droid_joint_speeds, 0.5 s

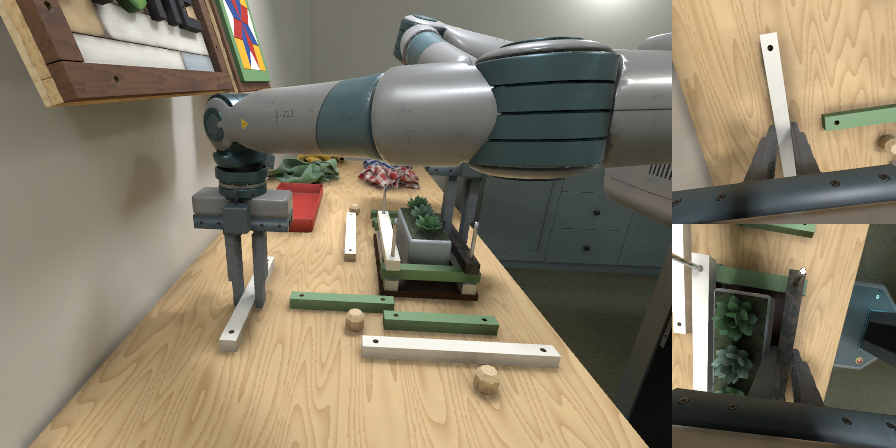R joints 104 16 -106 123 -85 73 15, 438 -5 863, 0 0 -100, -100 1 0, 21. L joints 89 17 -96 53 93 -84 -54, 783 155 815, 0 0 -100, -100 2 0, 21. Torso joints 609. Base. Camera 644 652 1127, 2 -94 -35, -100 -3 3

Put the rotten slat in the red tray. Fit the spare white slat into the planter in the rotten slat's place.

[0.08, 0.02, 0.08, 0.00, 0.12, 0.05, -0.03, 0.90, 0.06, 0.01, 0.03, 0.01, 0.01, -0.07, 0.01, 0.90, 0.000, 0.000, 0.000, 0.000]
